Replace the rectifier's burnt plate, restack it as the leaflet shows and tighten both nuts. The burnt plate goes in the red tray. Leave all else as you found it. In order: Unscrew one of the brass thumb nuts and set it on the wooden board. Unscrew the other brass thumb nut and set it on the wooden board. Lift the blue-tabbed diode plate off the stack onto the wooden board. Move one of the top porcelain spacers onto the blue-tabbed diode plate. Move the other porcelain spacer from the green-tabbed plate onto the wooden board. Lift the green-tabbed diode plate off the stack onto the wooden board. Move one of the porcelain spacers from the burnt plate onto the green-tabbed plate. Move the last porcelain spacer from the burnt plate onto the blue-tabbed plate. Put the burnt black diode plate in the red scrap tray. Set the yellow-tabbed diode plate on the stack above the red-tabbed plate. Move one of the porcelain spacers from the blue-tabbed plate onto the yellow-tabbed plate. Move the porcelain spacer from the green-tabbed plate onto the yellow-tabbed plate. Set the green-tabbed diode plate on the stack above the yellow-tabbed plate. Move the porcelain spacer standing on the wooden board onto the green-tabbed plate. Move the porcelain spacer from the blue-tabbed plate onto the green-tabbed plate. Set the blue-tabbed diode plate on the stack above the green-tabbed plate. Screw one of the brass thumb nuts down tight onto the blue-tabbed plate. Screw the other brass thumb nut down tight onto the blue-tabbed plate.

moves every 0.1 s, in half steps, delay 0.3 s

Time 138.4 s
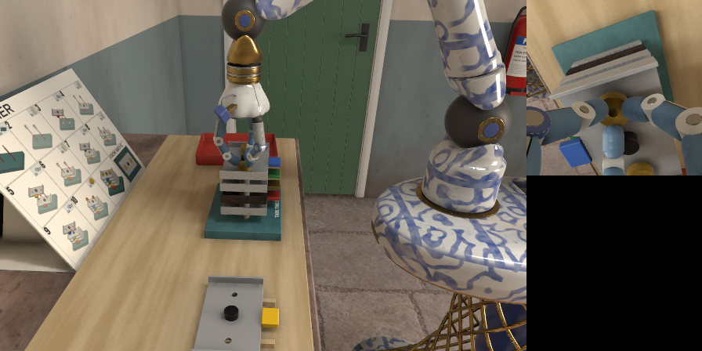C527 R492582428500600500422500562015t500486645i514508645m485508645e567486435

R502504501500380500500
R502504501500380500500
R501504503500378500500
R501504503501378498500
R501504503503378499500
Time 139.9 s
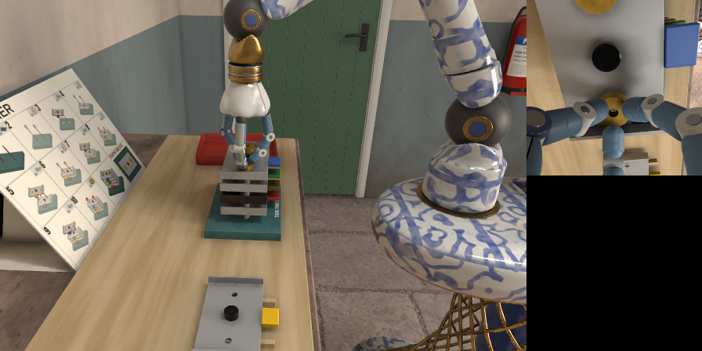C527 R492581428500600500590500456015t500486645i513508645m485508645e565488448

hold
R500500500
R500494500500508500500t500508495i487492492m515492492
R500494500500550500500t500498499i498498498m504499498
R499494502502594501500t500491501i506503501m495503501
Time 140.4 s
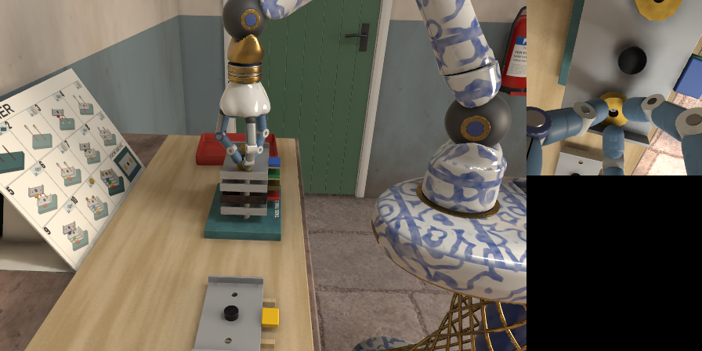C527 R492581428500600500597500476015t500486645i513508645m485508645e565488449

R499494502502614501500t500490502i507505501m493504501
R500498500500620500500i508505502
R500500500500622500500t500497501i504502501
R500500500500620500500m499501500
R500500500499620502500
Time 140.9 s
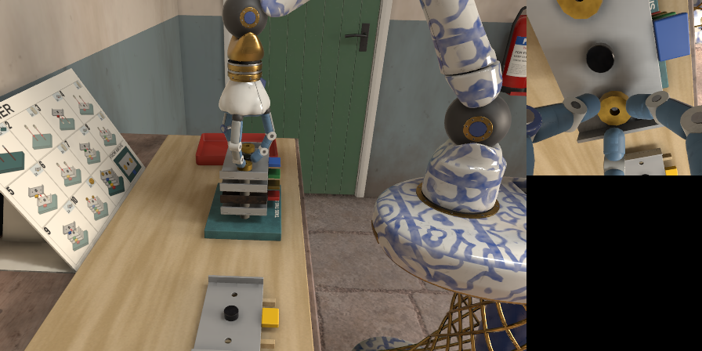C527 R492581428500600500550500413030t500477646i519511646m480511646e566487444

R500500500500618500500
R500500500498620499500
R500500500500620500500
R500500500500620500500
R500500500500620500500
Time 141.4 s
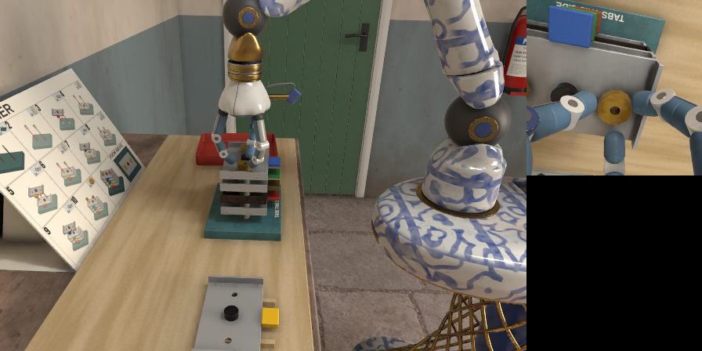C527 R492581428500600500444500417032t500476647i521512647m479512646e566486440

R500500500499622502500
R502498501499620502500
R502498501498620499500
R500500500498618499500
R498500499500620500500
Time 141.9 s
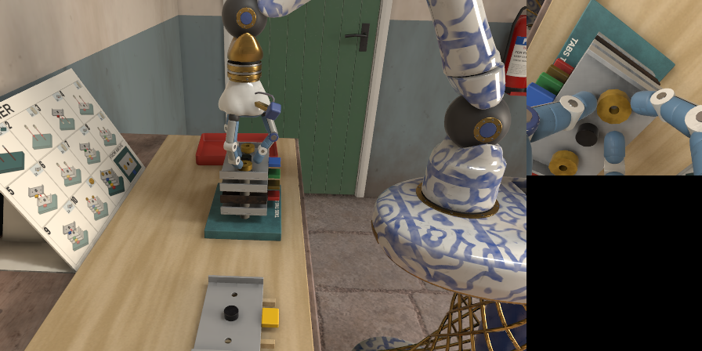C527 R492581428500600500401500515032t500476647i521512647m479512646e567486436

R500500500500622500500
R502500501500620500500
R502500501500618500500
R500500500500620500500
R500500500500620500500
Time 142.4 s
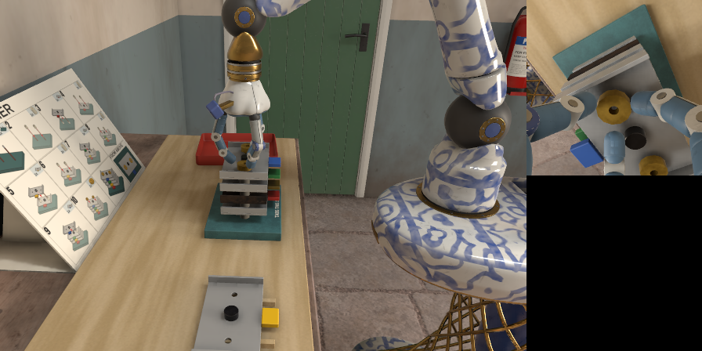C527 R492581428500600500470500596032t500476647i521512647m479512646e567486432

R500500500500620500500
R500500500500620500500
R500500500500620500500e502500494
R500500500500614500500
R502498501500570500500
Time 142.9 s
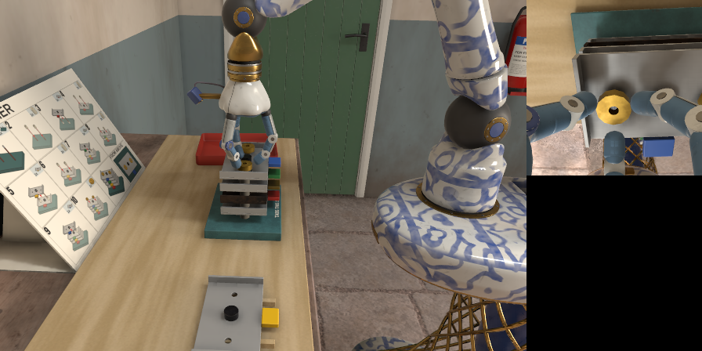C527 R492581428500600500565500576032t500476647i521512647m479512646e567486429

R500498500
hold
hold
hold
R500508500t500503500i498499500m502499500
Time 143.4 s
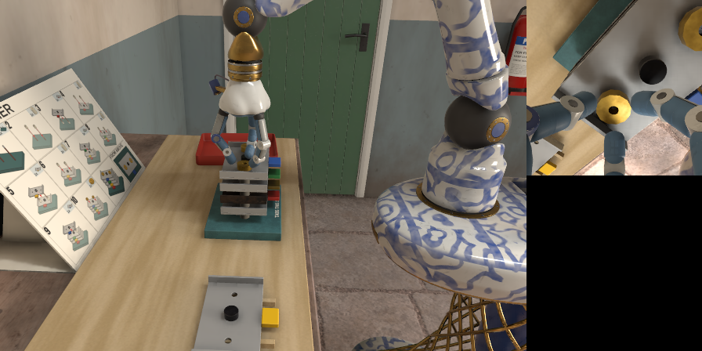C527 R492580428500600500598500521032t500476647i521512647m479512646e567486428

R500512500500492500500t500505500i496498500m504497500
R500508500500450500500t500505500i496498500
R500502500500406500500t500504500i496498500m504497500
R500500500502386501500t500504498i495497498m506498498
R500500500500380500500t500505497i494496496m507497496
R500502500500380500500m507498496
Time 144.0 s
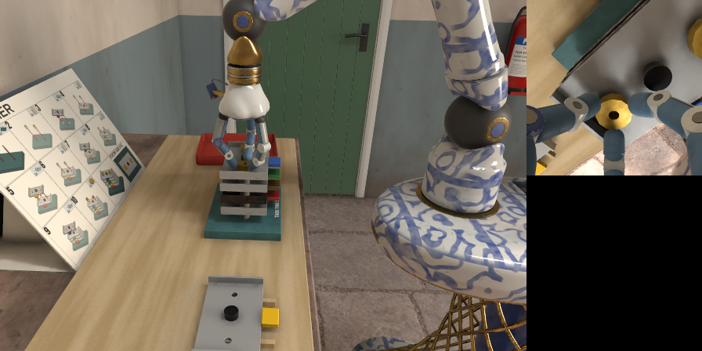C527 R492582428500600500589500545026t500480647i518510647m481510647e567486429

R500502500500380500500i496495497m505498497
R500500500500378500500
R500500500500380500500i498496499m503498499
R500502500500380500500
R502502501500380500500
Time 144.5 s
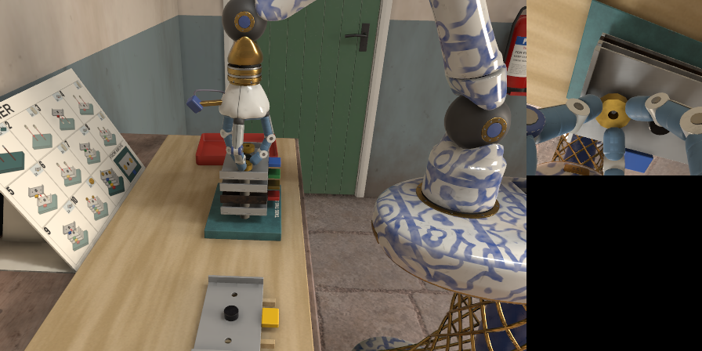C527 R492582428500600500510500599022t500481646i515510645m484509645e567486432

R502502501501380498500
R500504500501380498500
R500504500500380500500i496497498m503498499
R502504501500380500500t500503499i495496498m504498498
R502504501501380498500t500504499i494496498m505497498
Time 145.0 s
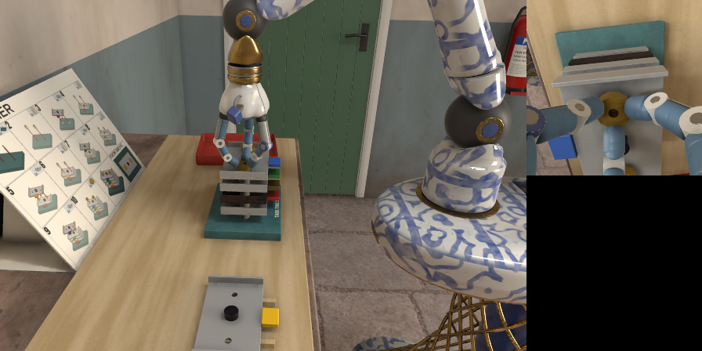C527 R492582428500600500410500543019t500483645i515509645m486508645e566486436

R502504501501378498500t500504498i493495497m506497497
R502504501500380500500t500504498i492494496m507497497
R502506501500378500500t500505498m508496496
R502506501503380499500i491493495m509496496
R502506501503382499500t500506498i490492495m511495495
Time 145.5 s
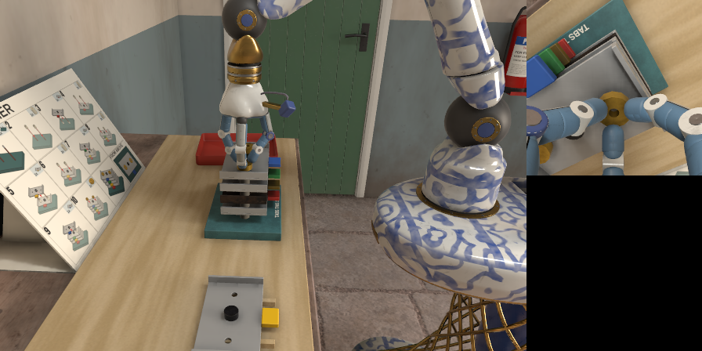C527 R492582428500600500422500437016t500485644i514510645m486507644e566486440

R501506503501380498500t500507497i489492494m512495494
R501506503501378498500t500508496i488491493m513494493
R501506503500380500500t500509496i487490492m514494493e494506527
R501506503500380500500t500509495i486490491m515493492
R499506502500380500500
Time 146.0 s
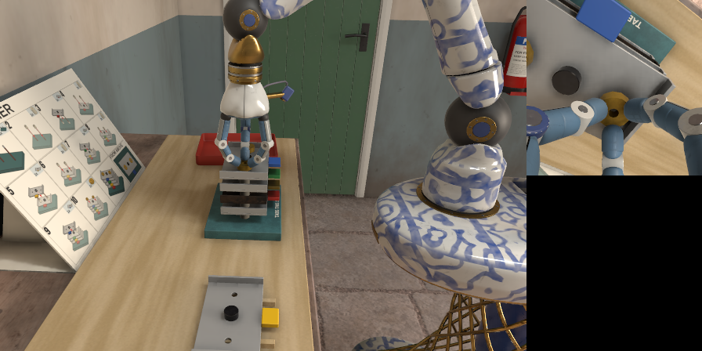C527 R492581428500600500512500401016t500485644i514510645m486507645e566487443

R499506502500388500500
R499506502500430500500
R499506502502476501500
R499506502502496501500
hold
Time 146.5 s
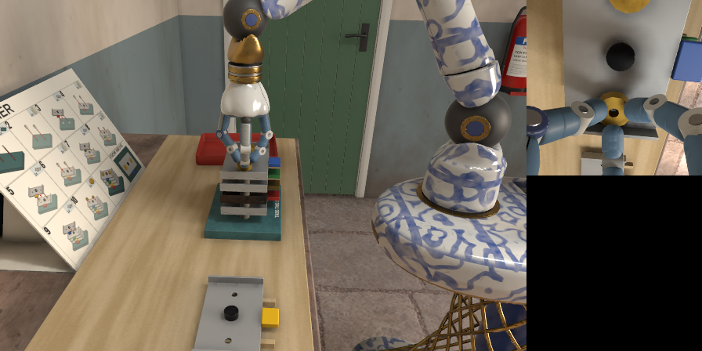C527 R492581428500600499594500466016t500485644i514510645m486507644e565488449

Rm514493492
R499500502t500505497i490493494m510496495
R499496502500510500500t500497500i500498499m501501499
R499494502500550500500t500492502i506502502m494505502
R499494502500594500500t500491503i507503502m493505502
R500498500500618500500m493504502
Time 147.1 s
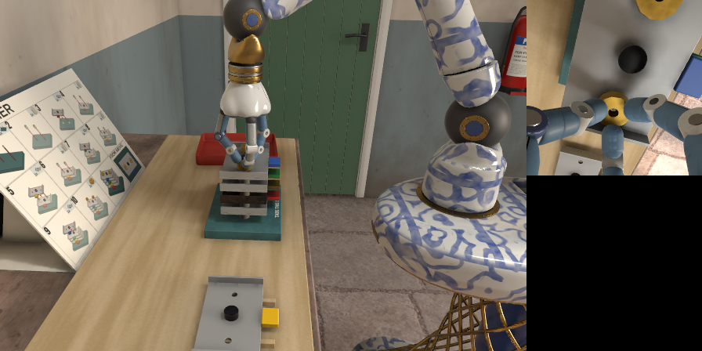C527 R493581428500600500597500476016t500485644i514509645m486507644e565488450

R500500500500620500500m497502501
R500500500500620500500
R500500500500618500500
R500500500500618500500
R500500500500620500500
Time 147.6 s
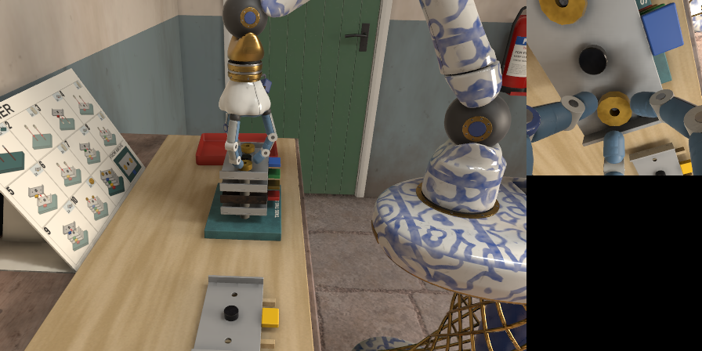C527 R492581428500600500540500408032t500476647i520512647m479512647e566487444

R500500500500620500500
R500500500498620499500
R500500500499618502500
R500500500500620500500
R500498500500618500500
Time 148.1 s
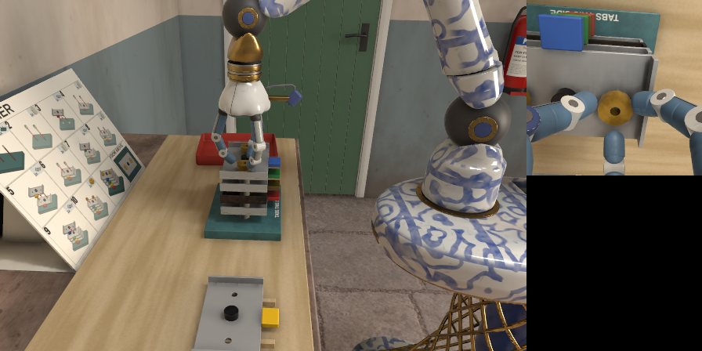C527 R492581428500600500443500418032t500476647i521512647m479512647e566486441

R500500500500620500500
R502500501500622500500
R500500500499620502500
R500498500499618502500
R500498500500620500500
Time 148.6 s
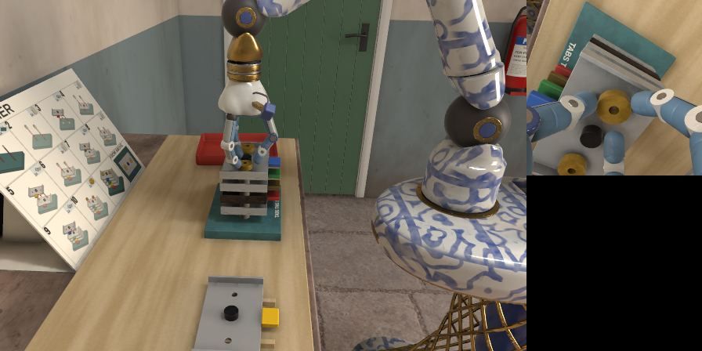C527 R492581428500600500401500515032t500476647i521512647m479512647e567486437

R500500500500620500500
R500500500500620500500
R502500501499620502500
R500500500499618502500
R500500500500620500500
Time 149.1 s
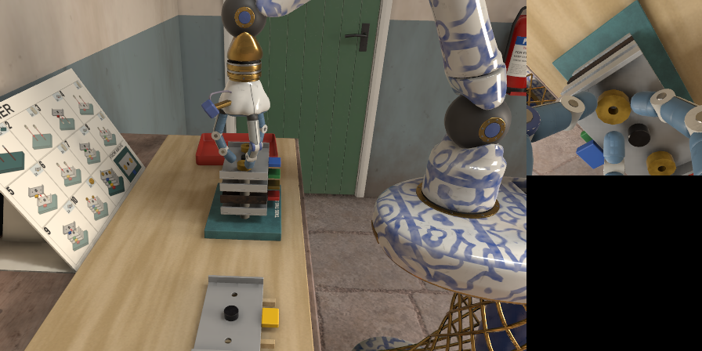C527 R492581428500600500482500598032t500476647i521512647m479512647e567486432

R500500500500620500500
R500500500500618500500
R500498500500612500500
R500500500500570500500
R500500500500528500500
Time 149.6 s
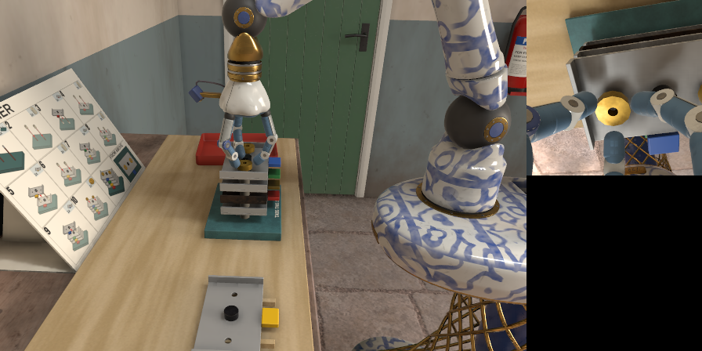C527 R492581428500600500580500559032t500476647i521512647m479512647e567486429

hold
hold
R502506501t500503500i497498500m502499500
R502512501500490500500t500506500i496497500m504497500
R500510500500450500500i495497500m504497500
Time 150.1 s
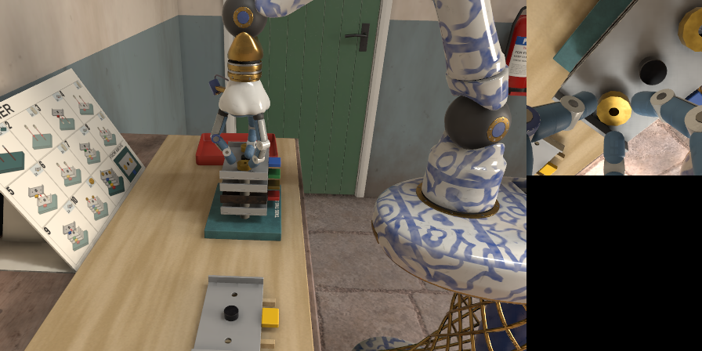C527 R492581428500600500598500520032t500476647i521512647m479512647e567486427

R498504499500406500500t500501500m504497500
R500500500500384500500t500506497i493496496m507497497
R500500500500380500500t500512494i486491492m514494492
R500500500500380500500t500517492i481488489m519491489e500498522
R502498501500380500500i482489490
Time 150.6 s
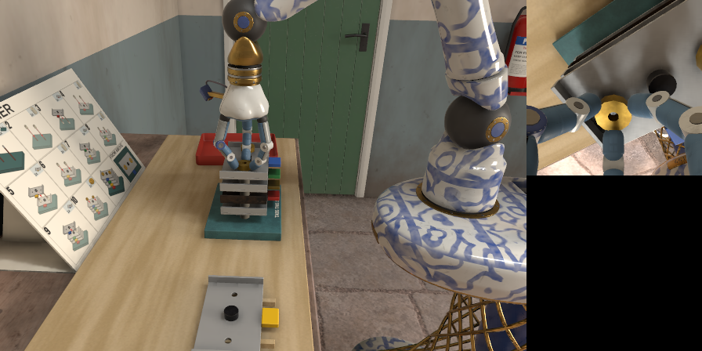C527 R492582428500600500584500554026t500479647i518511647m481510647e567486428

R502498501500378500500t500515493
R502500501500378500500i483490490
R502500501500380500500
R502498501500380500500
R501498503500382500500
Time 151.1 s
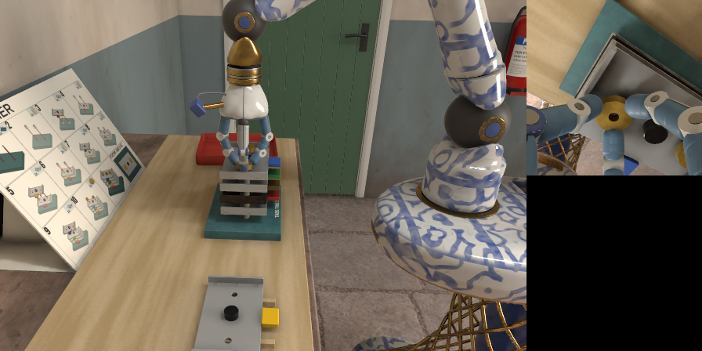C527 R492582428500600500477500597022t500481646i516509646m483509646e566486434

R501500503500380500500
R501500503502380501500
R501500503502380501500
R501500503501380498500
R499500502501378498500
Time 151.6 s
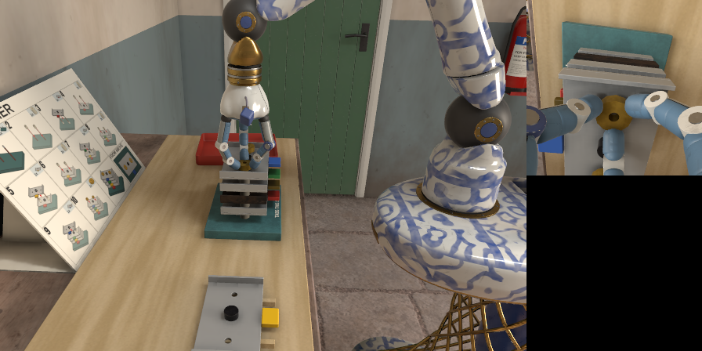C527 R492582428500600500402500521022t500481646i517509646m483510646e566486437

R499500502500382500500
R499500502500380500500
R499500502500382500500
R499500502502380501500
R499500502502378501500
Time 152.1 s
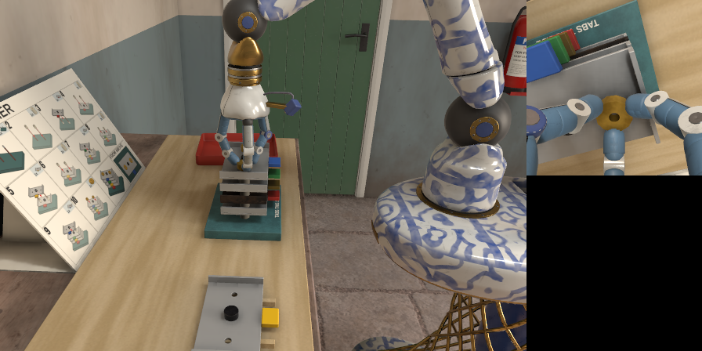C527 R493582428500600500438500421022t500481646i517509646m483510646e566487441

R498500499500380500500
R498500499500382500500e496506527
R500500500500378500500
R500500500500380500500
R500500500500388500500
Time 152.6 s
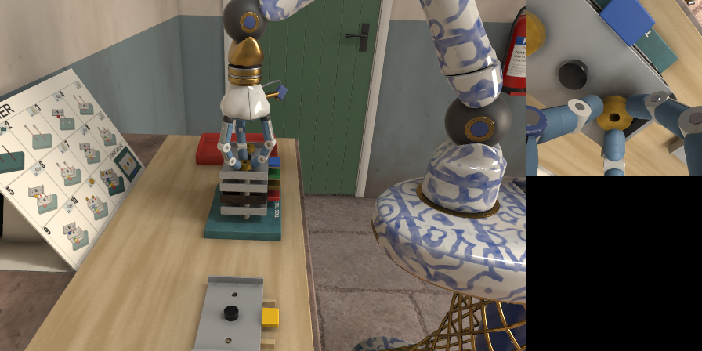C527 R492582428500600500544500410022t500481646i517509646m483510646e565488447

R500500500500428500500
hold
hold
hold
R501494498500500500500t500507497i491494495m509495496
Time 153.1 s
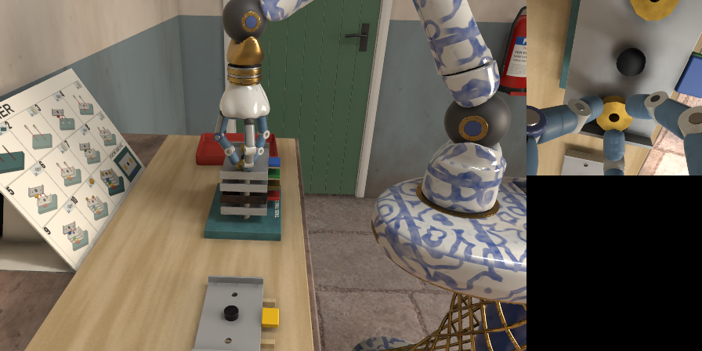C527 R492582428500600500597500475022t500481646i516509646m483510646e564489451

R501488498500508500500t500501500i499500500m501500500
R501490498500550500500t500499500i501501500m499501500
R500498500500594500500t500495501i504503501m495502501
R499500502500616500500t500494501i505503501m495502501
R500500500500620500500m497502501
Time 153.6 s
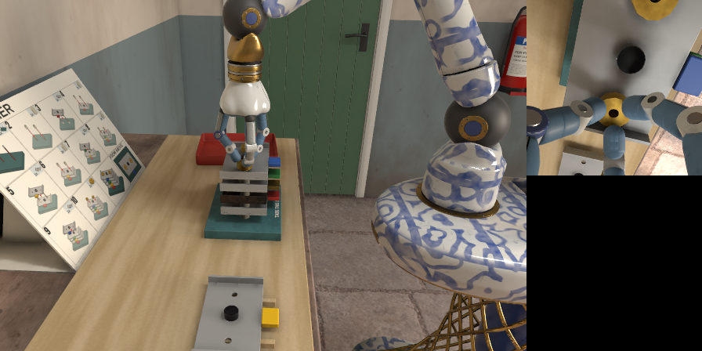C527 R492581428500600500595500470017t500484645i515508645m485509645e565488451

R500500500500620500500
R500500500500618500500t500499500i501501500
R500498500500620500500t500499500i501501500
R500498500500620500500
R500500500500618500500
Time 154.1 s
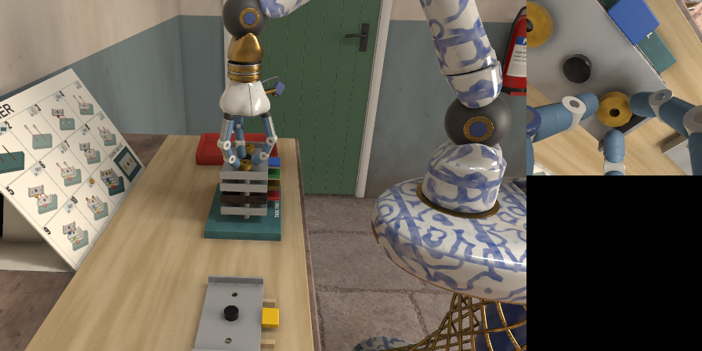C527 R492581428500600500507500400030t500477647i520511646m480512647e566487444

R500500500500620500500
R500500500499622502500
R500500500499620502500
R502500501498620499500
R499498502498620499500
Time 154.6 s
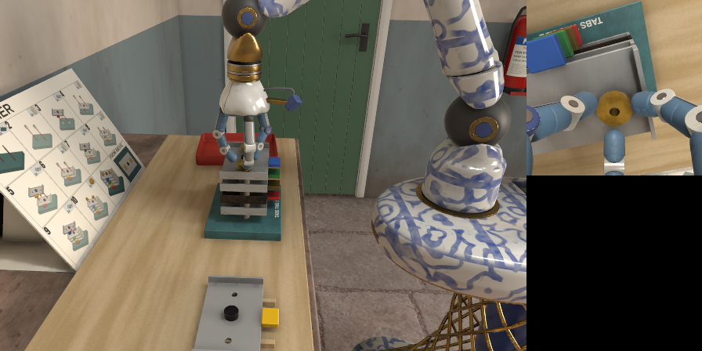C527 R492581428500600500413500450031t500476647i520512646m480512647e567486439

R500498500500620500500
R500500500500620500500
R500500500500620500500
R500500500500620500500
R500500500500618500500
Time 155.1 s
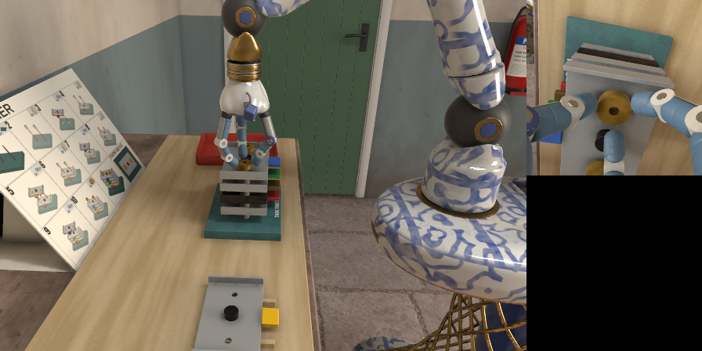C527 R492581428500600500412500547031t500476647i520512646m480512647e567486436

R502500501500618500500
R500500500500620500500
R500498500500622500500
R500498500500620500500
R502500501502620501500
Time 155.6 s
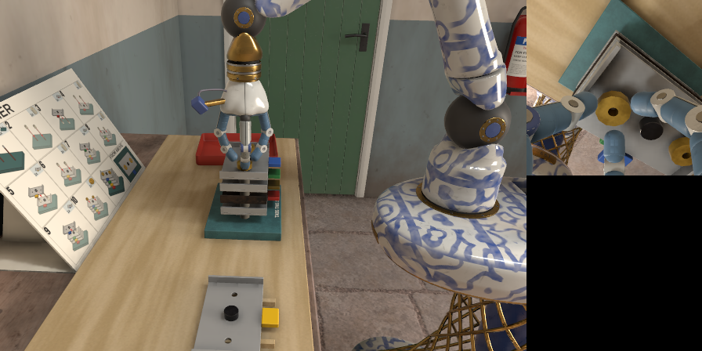C527 R492581428501600500514500599031t500476647i520512646m480512647e567486432

R501500498500620500500
R501500498500612500500
R500500500500570500500
R500500500500524500500
hold
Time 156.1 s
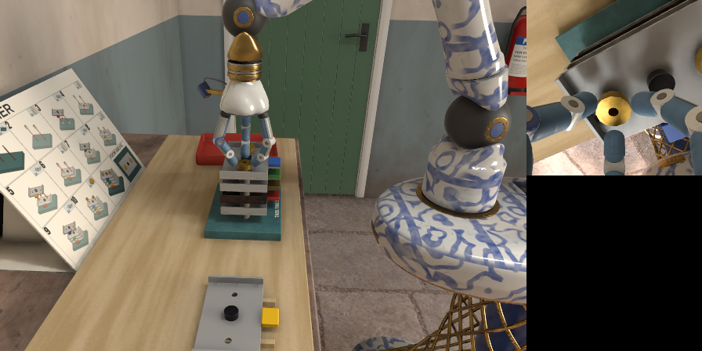C527 R492581428500600500595500531031t500476647i520512646m480512647e567486428

hold
R500506500t500503500i498499500m502498500
R500512500500490500500t500505500i496498500m504497500e497500508
R500510500500450500500t500505500
R499502502500406500500t500501500i496498500m501500500
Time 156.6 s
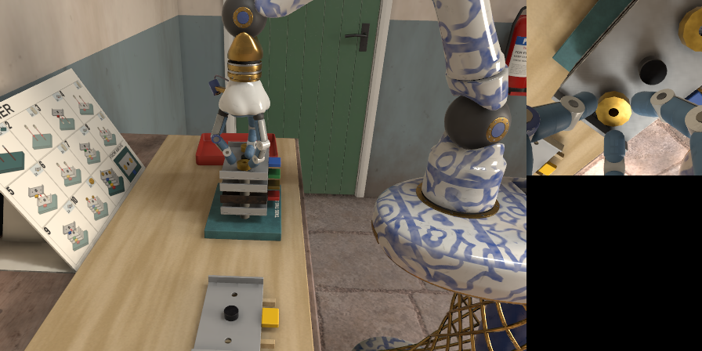C527 R492581428500600500598500521030t500477647i520512646m480511647e567486428

R500500500500384500500t500505497i494496497m508496496
R500500500500380500500t500511495i487491493m515492492
R500498500500380500500t500516492i483489489m520489488
R502498501500380500500m519490489
R502498501500382500500i484490491
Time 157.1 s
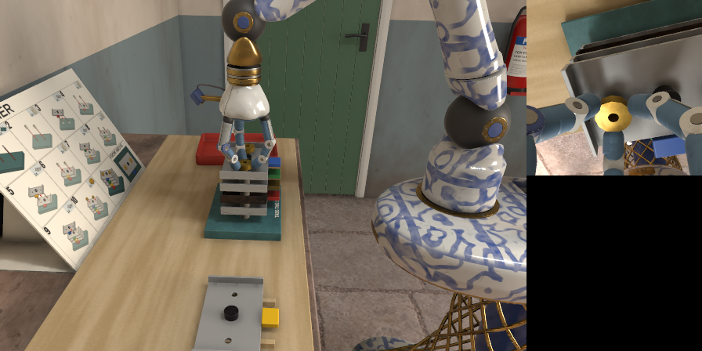C527 R492582428500600500561500579025t500479647i517511646m482510647e566486431

R502498501500380500500
R502498501500380500500i484491491m518490490
R502498501500378500500
R502498501500380500500
R502498501500382500500
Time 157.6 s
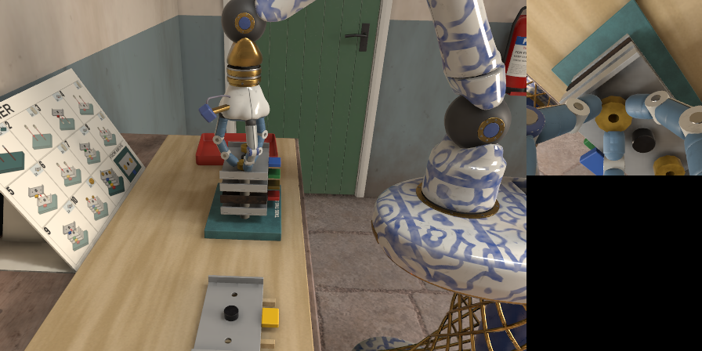C527 R492583428500600500446500584023t500480646i517509646m483510646e566486435

R501498503500378500500
R501498503500380500500
R501498503500380500500
R499498502501378498500
R499498502503382499500
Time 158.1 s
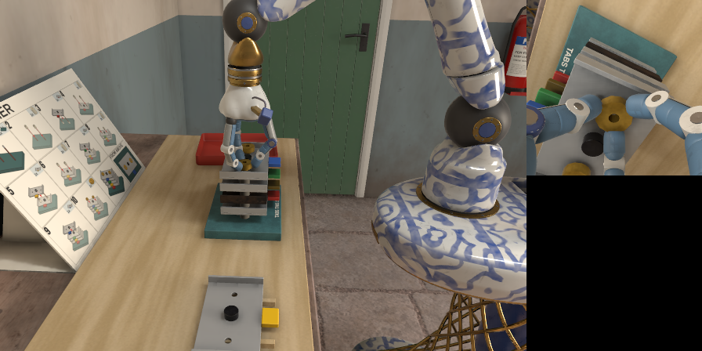C527 R492582428500600500401500489023t500481646i517509646m483510646e566486438

R499498502502380501500
R499498502500380500500i483491491m517488490
R499498502500380500500e498504525
R499498502500382500500
R500498500500378500500
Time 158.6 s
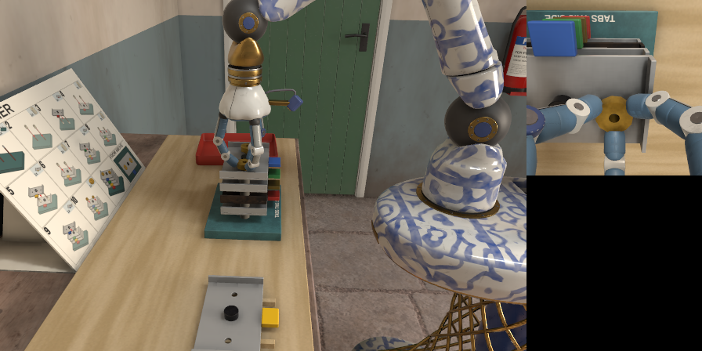C527 R492582428500600500468500405023t500481646i517510646m483510646e566487442

R500498500500378500500
R500498500500380500500
R500498500500380500500
R500498500500388500500
R500498500500430500500
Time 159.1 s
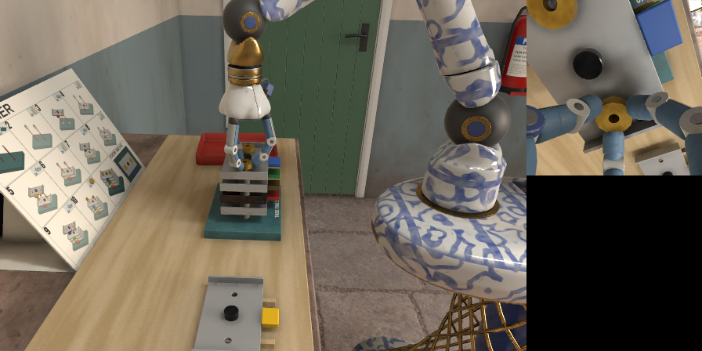C527 R492582428500600500571500430023t500481646i516510646m483509646e565488449

R500498500500474500500
Rt500512495i487492493m516491492
Rt500509496i490493494m513492493
hold
Rt500510496
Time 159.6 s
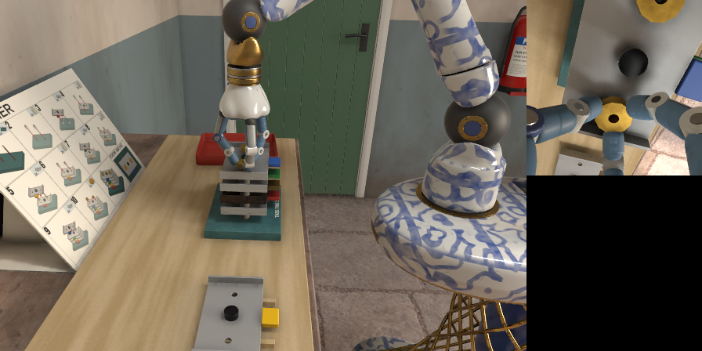C527 R492582428500600500597500477023t500480646i516510646m482509646e564489452

R500496500t500505498i494497497m507496497
R500490500t500501500i499500500m500500501
R500488500499528502500t500499500i500501500m499500500
R500492500499574502500t500498499i501501500m499500499
R501498498500608500500t500498500i502501500m499501499
R500500500501620498500t500498500m498501500
R500500500500620500500i502501500m498502500
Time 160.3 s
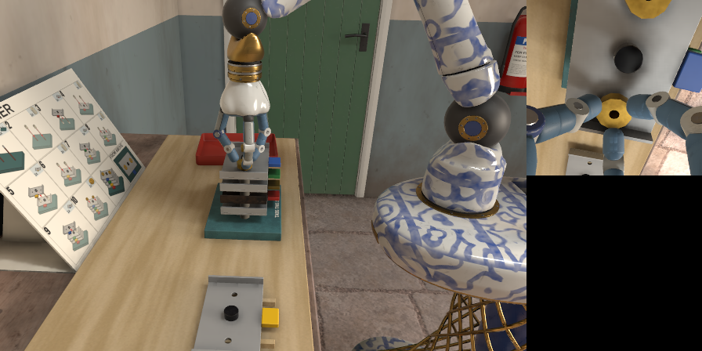C527 R492581428500600499588500453025t500479646i517510646m482510646e565488450

R500500500500620500500
R500500500500620500500t500499500i502501500
R500498500500620500500i501500501
R500498500500620500500i501500501
R500500500498620499500
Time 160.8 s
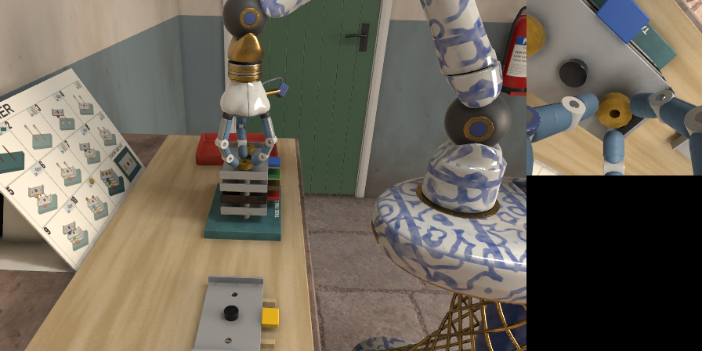C527 R492581428500600500496500400030t500477646i520512646m479512646e566487444

R500500500498620499500
R500500500500620500500
R500500500500622500500
R502500501500620500500
R502498501500620500500
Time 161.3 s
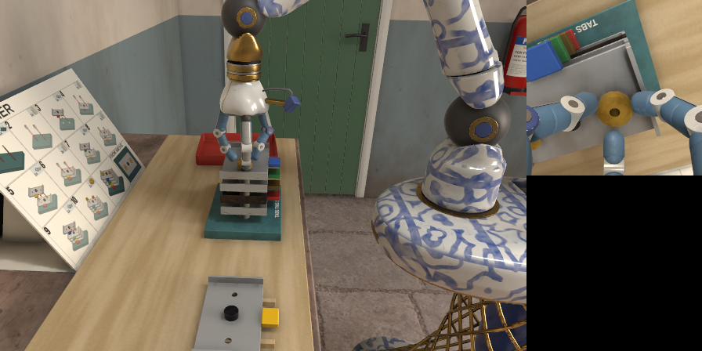C527 R492581428500600500408500460031t500477646i521512647m479512646e566486439

R500498500500620500500
R500500500500620500500
R500500500500620500500
R500500500499620502500
R500500500499620502500
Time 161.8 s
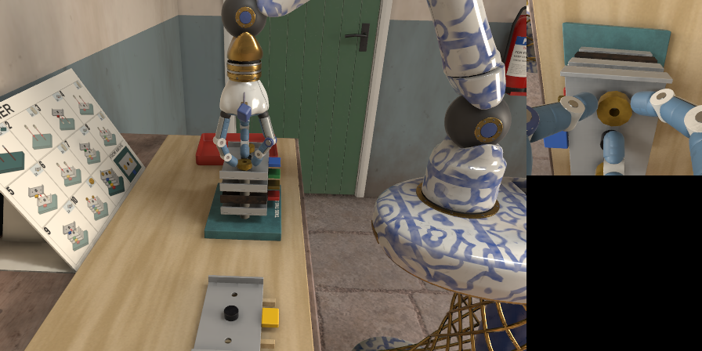C527 R492581428501600500424501565031t500477646i521512647m479512646e567486435

R500500500500592500500
R500498500500548500500
hold
hold
hold
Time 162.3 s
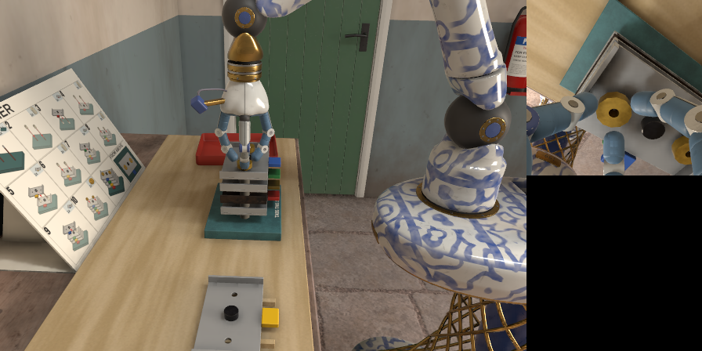C527 R492581428500600500501500600031t500477646i521512647m479512646e567486433

hold
R500508500t500504501i495497500m503498501
R500514500500492500500
R500510500500450500500t500504500m504498500e494502513
R501504503502406501500t500503498i496498498m504498498
R501502503502384501500t500508496i489493494m512495494
